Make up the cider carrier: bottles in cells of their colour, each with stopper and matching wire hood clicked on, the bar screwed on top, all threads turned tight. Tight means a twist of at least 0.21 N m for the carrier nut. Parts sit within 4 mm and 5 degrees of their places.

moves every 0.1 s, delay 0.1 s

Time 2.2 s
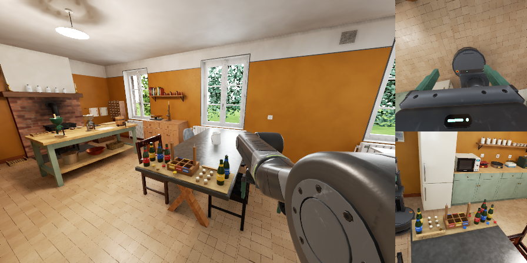C514 R558597350500600500583500444110e532522263 E534514

hold
R500498500
R500492500e500492500
R500484499e500483500
R500478499e500478500
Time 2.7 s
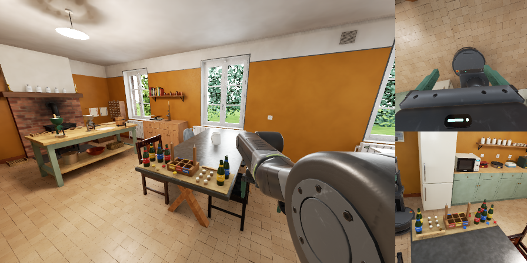C514 R558596350500600500583500444110e532522263 E534514

R500474500e500478499
R500473500e500479499
R500477500e500480500
R500481500e500480500
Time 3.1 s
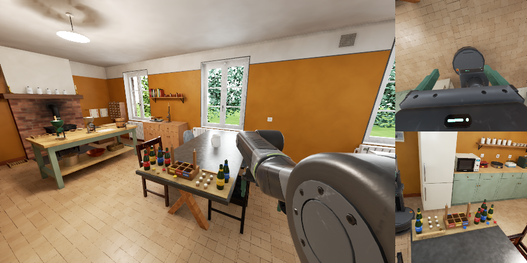C514 R558595350500600500583500444110e532523263 E534514

R500481500e500480500
R501480500e500480500
R501480500e500480500
R500481500e500480500
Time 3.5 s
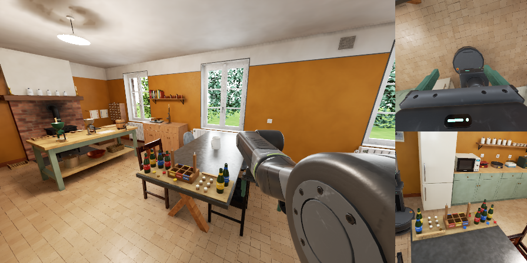C514 R558595350500600500583500444110e532523263 E534514

R500484500e500480501
R500491500e500484501
hold
hold
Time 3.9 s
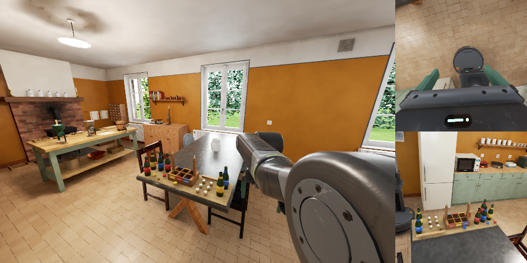C514 R558597350500600500583500444110e532523263 E534514

hold
hold
hold
B501501501
B504503504
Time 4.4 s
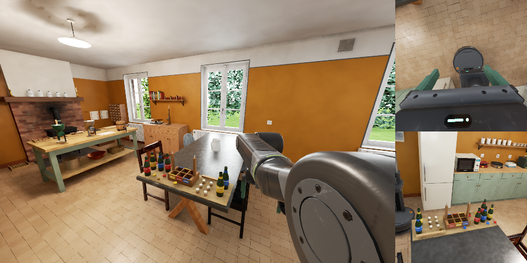C514 R558597350500600500583500444110e532522263 E534514

B509506507
B513509511
B518512516
B522515520
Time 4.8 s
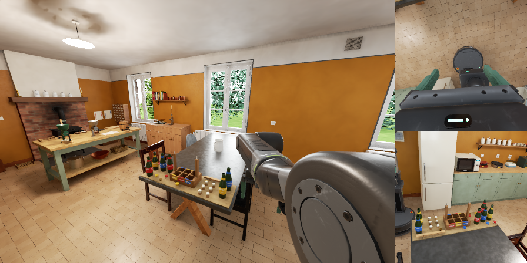C514 R558597350500600500583500444110e532522262 E534514

B526518523
B530522527
B534524530
B537527533
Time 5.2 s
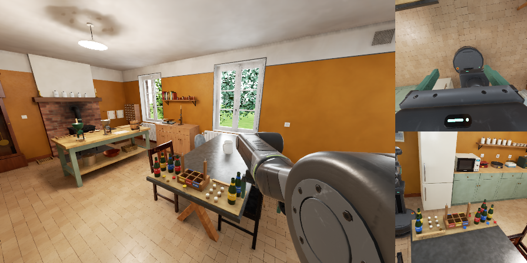C514 R558597350500600500583500444110e532522261 E534514

B540529536
B543532540
B546534542
B549536544
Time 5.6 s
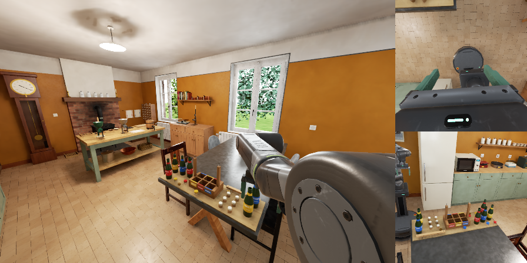C514 R558597350500600500583500444110e532522260 E534514

B551537547
R500500500 B553539549
B555541550
B556542551
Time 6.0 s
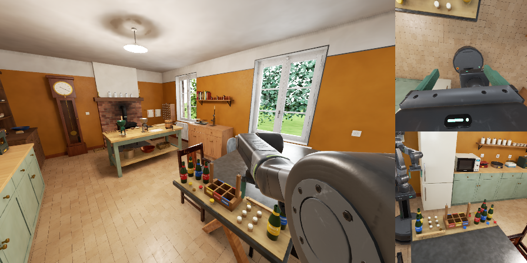C514 R558597350500600500583500444110e532522259 E534514

B557543552
B558544553
B559544554
B559544554
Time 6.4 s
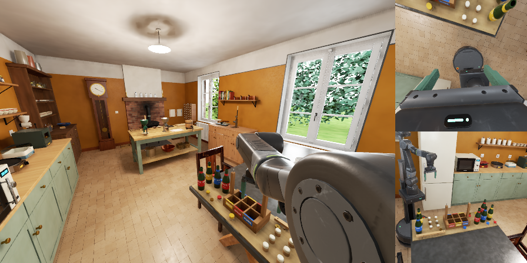C514 R558597350500600500583500444110e532522263 E534514

B558543553
B557543552
B557543552
B556542551
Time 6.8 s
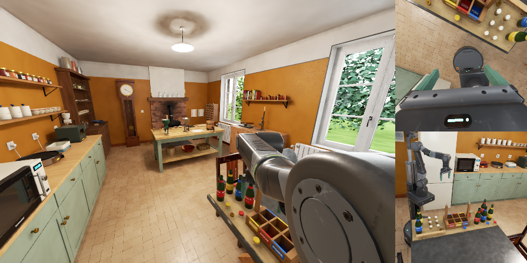C514 R558597350500600500583500444110e532522263 E534514

B554540550
B552539548
B551537546
B549535544
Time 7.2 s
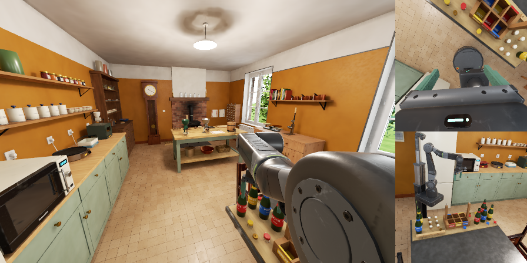C514 R558597350500600500583500444110e532522263 E534514

B546533542
B542532539
B539529535
B536526532
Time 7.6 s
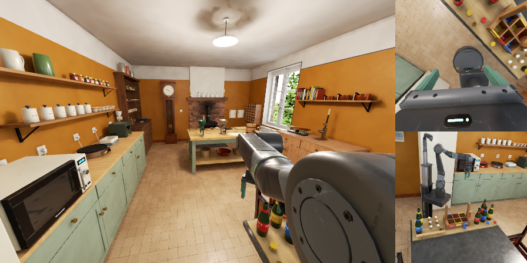C514 R558597350500600500583500444110e532522263 E534514

B533523529
B529520526
B525518523
B521515519
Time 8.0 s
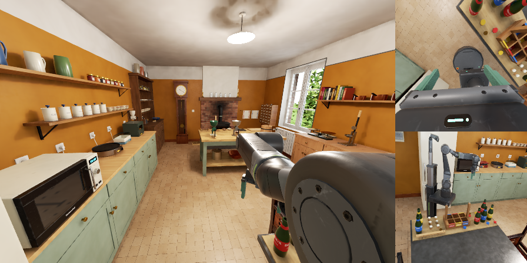C514 R558597350500600500583500444110e532522261 E534514

B516511515
B512508511
B508505507
hold
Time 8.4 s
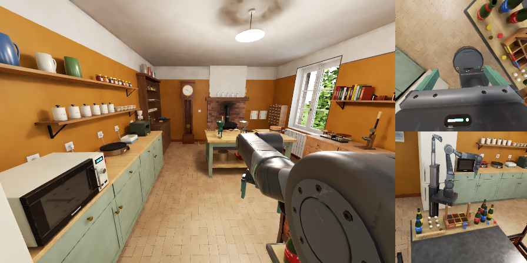C514 R558597350500600500583500444110e532522262 E534514

hold
hold
hold
hold
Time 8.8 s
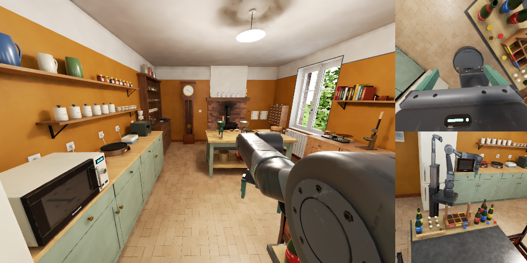C514 R558597350500600500583500444110e532522263 E534514

E499500
E488505
E465515
E434527
E403540
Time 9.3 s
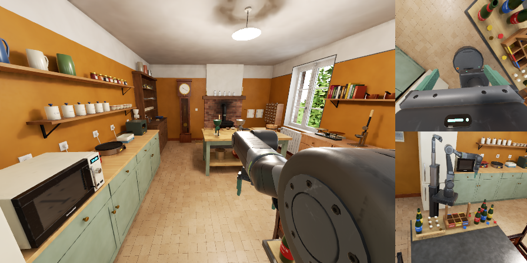C515 R552596353500600500585500448110e530522264 E532515

E376550
E357558
E346563
E344564
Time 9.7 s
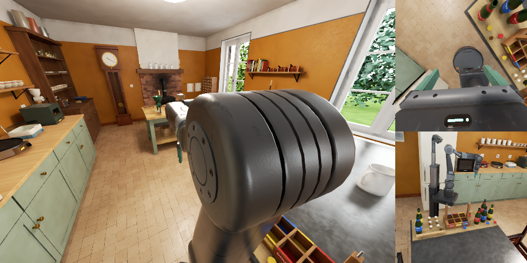C528 R474590360500600500600500503110e504516274 E499529

E352560
E369553
E394543
E425531
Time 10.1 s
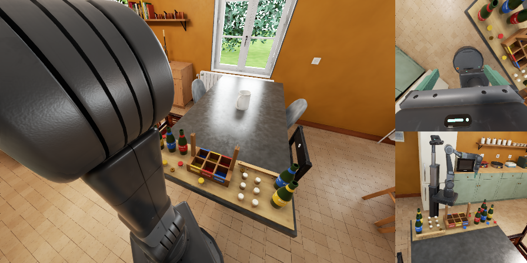C542 R405585326500600500583500556110e477510270 E466542

hold
hold
hold
hold
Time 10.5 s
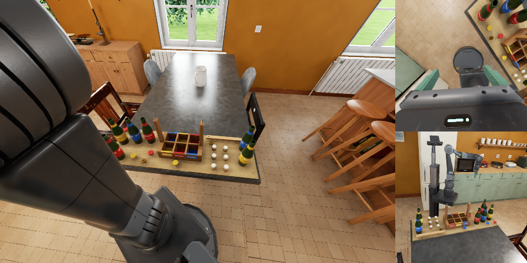C548 R383582299500600500565500576110e466508263 E451548

hold
hold
hold
R508500514500504500460
R516500529500509500460
